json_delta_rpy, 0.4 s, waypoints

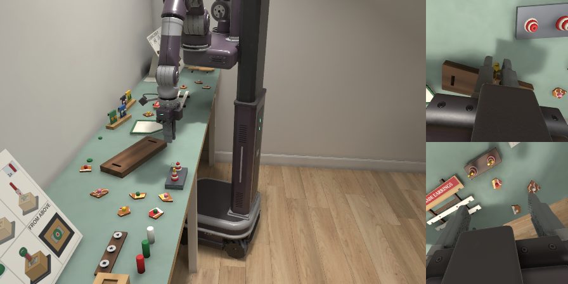R 338 -212 223, 0 0 -100, -10 -100 0, 94. L -6 613 114, 1 0 -100, 0 100 0, 16. Base. Camera -515 1622 678, 29 -84 -46, -94 -33 1

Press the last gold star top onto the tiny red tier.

{"right": {"position": {"x": 0.4, "y": 0.0, "z": -0.8}, "rotation": {"roll": 0.1, "pitch": 0.3, "yaw": 0.6}}, "left": {"position": {"x": -75.3, "y": 45.7, "z": -20.0}, "rotation": {"roll": 0.6, "pitch": 0.6, "yaw": 14.8}, "grip": 0.00}, "base": {"forward": -0.1, "left": 0.0, "turn_left": 0.0}}
